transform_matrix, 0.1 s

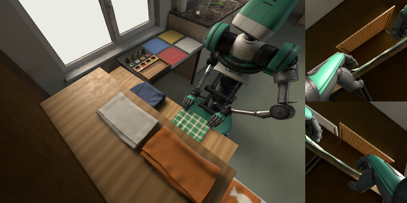R 457 -108 -7, 89 14 -44, 43 7 90, 49, tips 15 15 125, 21 79 125, 4 79 125, -13 79 122, -27 81 109. L 460 88 -6, 89 -13 -43, -42 6 -90, 50, tips 15 -15 124, 21 -79 125, 4 -80 125, -12 -79 122, -28 -81 110. Base. Camera 1042 139 949, -39 -43 -81, -69 72 -6
right matrix: -0.155 0.429 0.890 0.457 0.988 0.072 0.138 -0.108 -0.005 0.900 -0.435 -0.007; gripper: 0.049; thumb: 0.015 0.015 0.125; index: 0.021 0.079 0.125; middle: 0.004 0.079 0.125; ring: -0.013 0.079 0.122; little: -0.027 0.081 0.109
left matrix: -0.147 -0.422 0.895 0.460 -0.989 0.058 -0.135 0.088 0.005 -0.905 -0.426 -0.006; gripper: 0.050; thumb: 0.015 -0.015 0.124; index: 0.021 -0.079 0.125; middle: 0.004 -0.080 0.125; ring: -0.012 -0.079 0.122; little: -0.028 -0.081 0.110
base: 0.000 0.000 0.000

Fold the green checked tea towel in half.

right matrix: -0.155 0.431 0.889 0.463 0.988 0.072 0.137 -0.109 -0.004 0.900 -0.437 -0.007; gripper: 0.050; thumb: 0.015 0.014 0.125
left matrix: -0.147 -0.422 0.895 0.466 -0.989 0.057 -0.135 0.089 0.006 -0.905 -0.426 -0.006; thumb: 0.015 -0.014 0.124; little: -0.027 -0.081 0.110
